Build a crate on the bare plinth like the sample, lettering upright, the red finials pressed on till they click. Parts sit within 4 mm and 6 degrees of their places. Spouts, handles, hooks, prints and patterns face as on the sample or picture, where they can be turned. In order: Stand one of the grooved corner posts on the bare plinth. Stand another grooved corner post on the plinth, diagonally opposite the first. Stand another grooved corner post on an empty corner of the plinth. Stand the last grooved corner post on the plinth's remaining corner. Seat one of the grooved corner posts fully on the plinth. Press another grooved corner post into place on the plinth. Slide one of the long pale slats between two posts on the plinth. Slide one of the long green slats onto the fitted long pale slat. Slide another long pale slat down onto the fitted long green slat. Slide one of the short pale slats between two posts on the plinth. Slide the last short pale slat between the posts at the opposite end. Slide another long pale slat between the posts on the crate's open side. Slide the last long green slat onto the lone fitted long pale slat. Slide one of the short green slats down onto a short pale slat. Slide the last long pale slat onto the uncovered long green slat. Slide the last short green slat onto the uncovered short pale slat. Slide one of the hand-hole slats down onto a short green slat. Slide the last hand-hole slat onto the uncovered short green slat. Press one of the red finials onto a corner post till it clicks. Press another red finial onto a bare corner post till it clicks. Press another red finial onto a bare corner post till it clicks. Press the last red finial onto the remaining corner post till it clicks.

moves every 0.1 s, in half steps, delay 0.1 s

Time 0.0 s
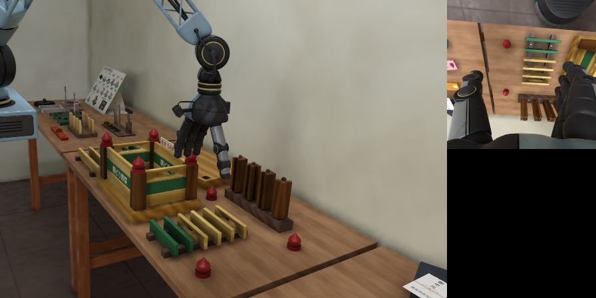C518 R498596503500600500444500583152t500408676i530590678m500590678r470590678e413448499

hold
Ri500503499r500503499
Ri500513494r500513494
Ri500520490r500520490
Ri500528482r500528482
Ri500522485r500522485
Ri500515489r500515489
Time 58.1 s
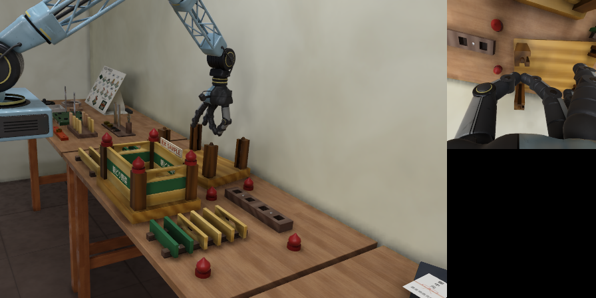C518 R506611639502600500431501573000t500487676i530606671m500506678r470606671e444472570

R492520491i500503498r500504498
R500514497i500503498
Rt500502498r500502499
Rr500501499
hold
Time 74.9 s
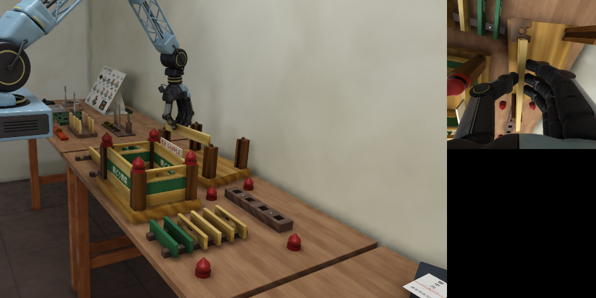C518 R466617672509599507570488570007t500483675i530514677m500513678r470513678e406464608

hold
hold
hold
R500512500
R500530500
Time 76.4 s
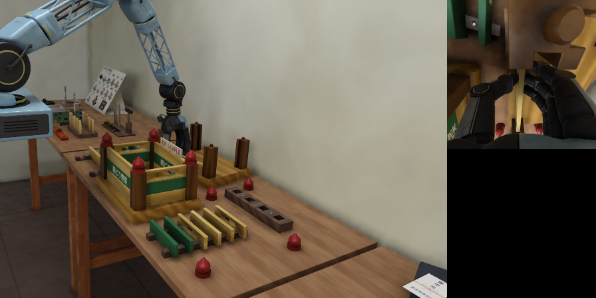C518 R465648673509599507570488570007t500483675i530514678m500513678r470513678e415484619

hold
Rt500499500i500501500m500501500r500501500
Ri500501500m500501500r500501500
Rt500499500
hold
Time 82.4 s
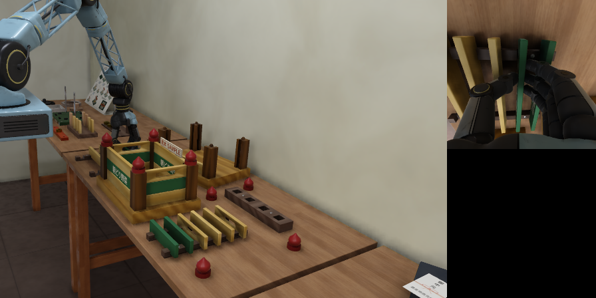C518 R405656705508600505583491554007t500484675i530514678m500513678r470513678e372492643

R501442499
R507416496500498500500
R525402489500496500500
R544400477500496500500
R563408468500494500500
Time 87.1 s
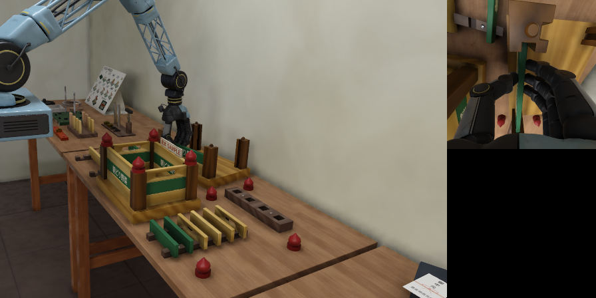C518 R465638673507600507570490570008t500483676i530514678m500514678r470514678e414477616

Rt500499500i500501500m500501500r500501500
Rr500501500
Rt500499500i500501500m500501500r500501500
hold
hold
R500486500t500498500i500502500m500502500r500502500
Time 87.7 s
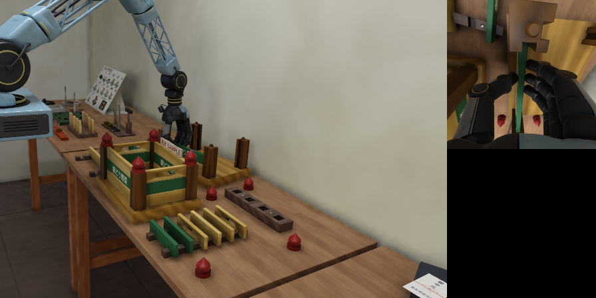C518 R465638673508600506570490570012t500481676i530516678m500516678r470516679e413477616

R500470500
R496438501i500502500m500503500r500503500
R489416502
R470408511500504500500i500501500
R445418520500506500500i500501500
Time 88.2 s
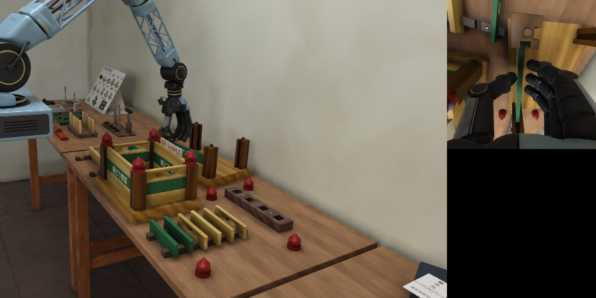C518 R465627673508599507570490570016t500479676i530518678m500519678r470518679e410470612

R416446530499506501500
R400476536499508501500
R392506538499508501500
R390522540499508501500
R392534538500508500500
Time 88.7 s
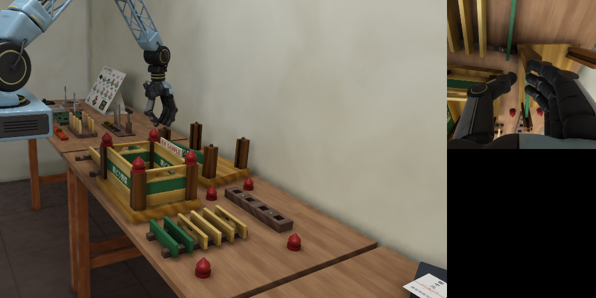C518 R444616681508600506575490566017t500479676i530519678m500519678r470519679e393461613

R396542537500508500500
R399548534500508500500
R400552536500508500500
R401554533500510500500
R403558533500508500500
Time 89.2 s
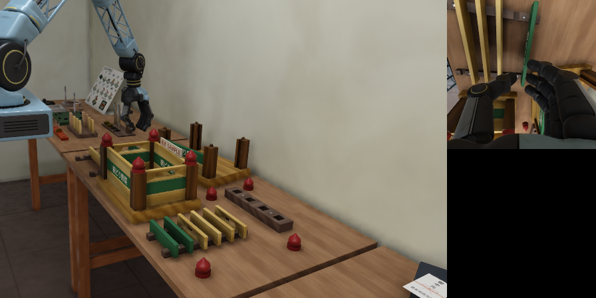C518 R417627691508600505579490560017t500479676i530519678m500519678r470519679e378466624

R410562532500508500500
R419566527501506501500
R444562518501504501500
R471552510
R490536504
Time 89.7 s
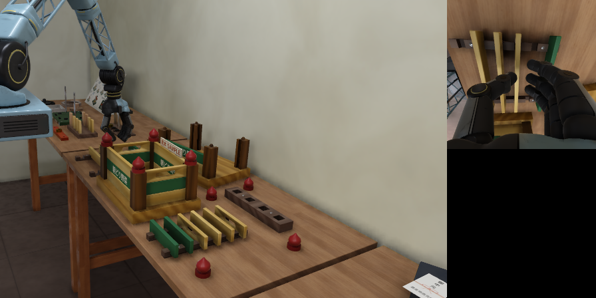C518 R396643698508600505583491555017t500479676i530519678m500519678r470519679e365477636

R497522500
R501508499
hold
hold
R499500499
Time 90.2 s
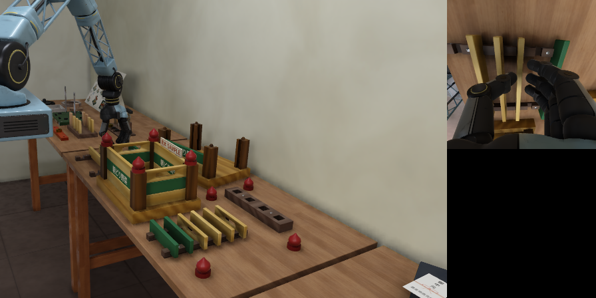C518 R395648699508600505583491555017t500479676i530519678m500519678r470519679e365481638

hold
hold
R500510500
R500522500
R500534500
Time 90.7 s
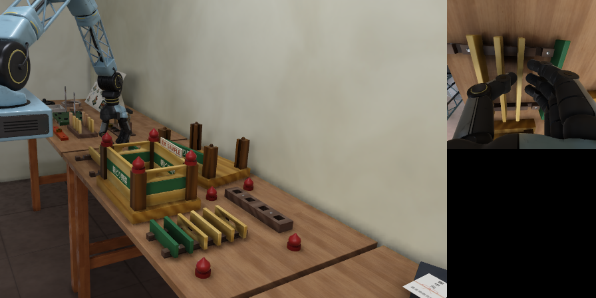C518 R395649699508600505583491555017t500479676i530519678m500519678r470519679e365482639

R501536501
R500528500
R500518500
hold
R500502500
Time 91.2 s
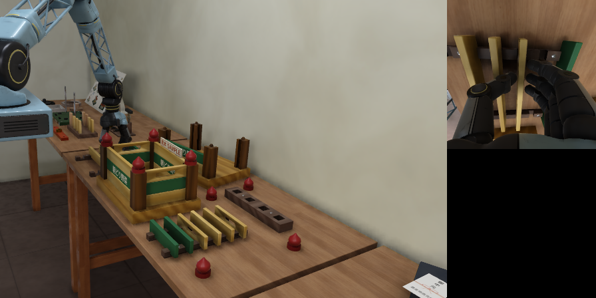C518 R395656699508600505583491555017t500479676i530519678m500519678r470519679e366487642

Rt500502500i500498500m500498500r500497500
Rt500505500i500495500m500494500r500494500
Ri500495500
Rt500505500i500495500m500494500r500493500
Rt500500499i500495500m500499500r500498499
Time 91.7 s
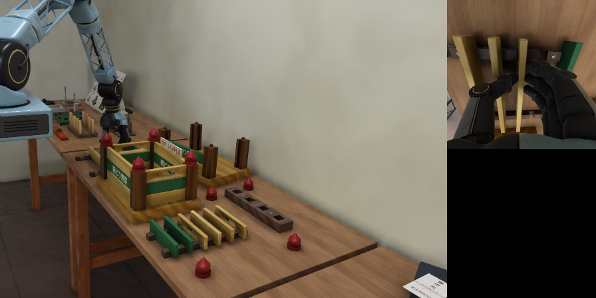C518 R395656699508600505583491555010t500481676i530515678m500515679r470515679e366488642

Rt500506498i500497499m500497499r500496498
Rt500515494i500494497m500492497r500492496
Rt500524489i500490495m500488495r500488495
Rt500526487i500488494m500487494r500487494
Rt500525488i500487495r500486495
Rt500524488
hold
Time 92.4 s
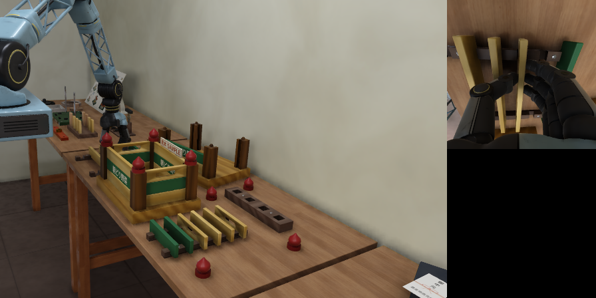C518 R395657699508600505583491555007t500483676i530514678m500513678r470513678e366488642

Rm500487495
R500498500
R500488500
R501472499
R504444499
R510422499
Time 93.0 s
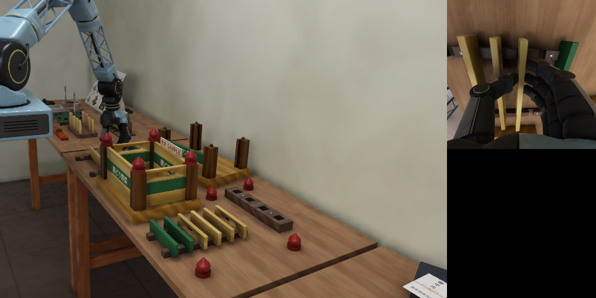C518 R395651699508600505583491555007t500483676i530514678m500513678r470513679e366483640

R527408500
R547406498499496499500
R568412498499494499500
R581422494500492500500
R590434489500492500500e546468464
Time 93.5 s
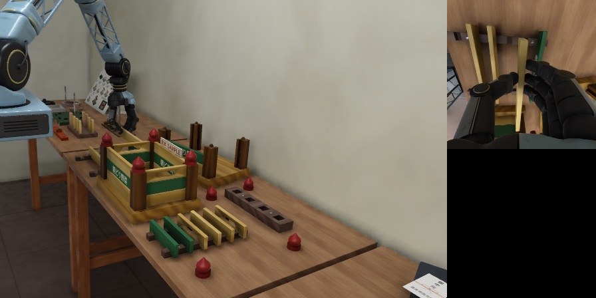C518 R405630698508599506582490557007t500483676i530514678m500513678r470513679e368472631

R594440485500492500500
R596446481500492500500
R599450476500492500500
R601456469499492499500
R597458464499492499500
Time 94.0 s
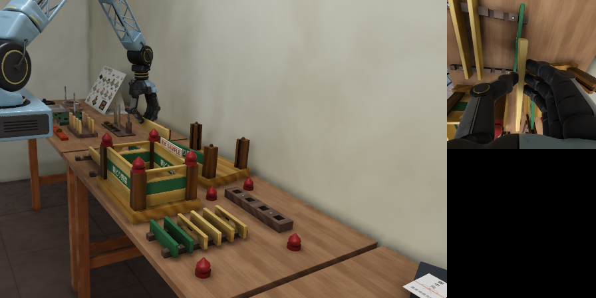C518 R430616693508600506577490563007t500483676i530514678m500513678r470513679e382464621

R594462458500492500500
R596466451500492500500
R596468446500494500500
R589474444499494499500
R578488443499494499500
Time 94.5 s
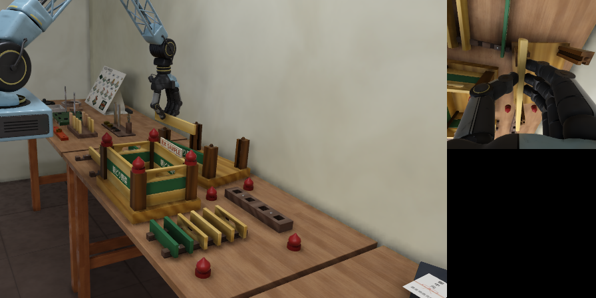C518 R454607681507599507573490568007t500483676i530514678m500513678r470513679e395460611

R565504450
R540522467500498500500
R518534484
R503532497
R500520500
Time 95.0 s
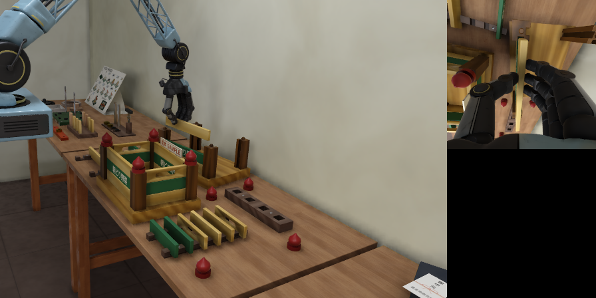C518 R466611672507600507571490570007t500483676i530514678m500513678r470513679e405461606

hold
R499502499
hold
hold
R501502499501500499500
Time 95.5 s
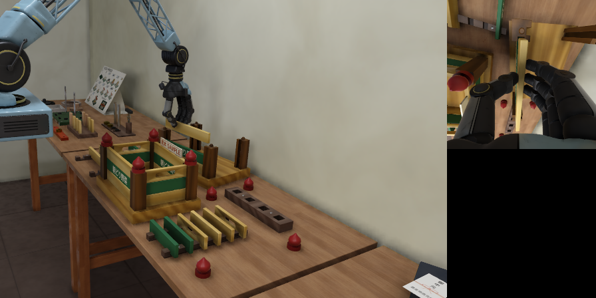C518 R466613672508599507571490570007t500483676i530514678m500513678r470513679e405462607

R501504499
R500508500500498497500
R500512500
R499522499
R500528497
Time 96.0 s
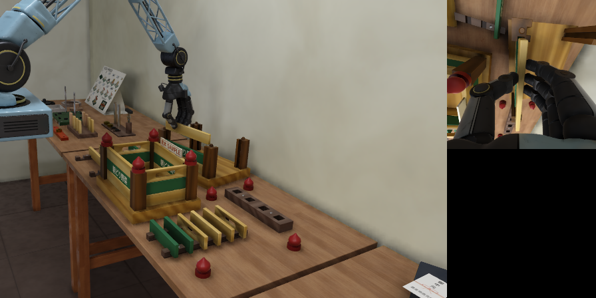C518 R466615672509599507570489571007t500483676i530514678m500513678r470513679e405463608

R500522500
hold
hold
hold
R500510500
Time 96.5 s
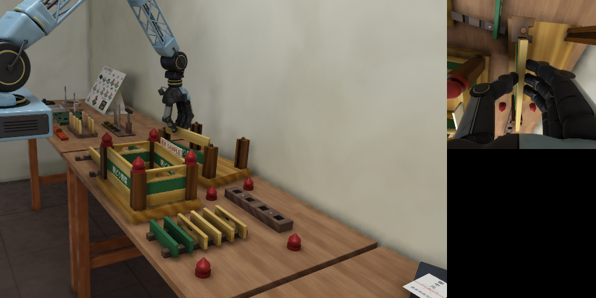C518 R466619672509599507570489571007t500483676i530514678m500513678r470513679e407465609

R500522500
R499534499
R500536500
R500530500
R500518500t500518492i500490496m500490496r500489495
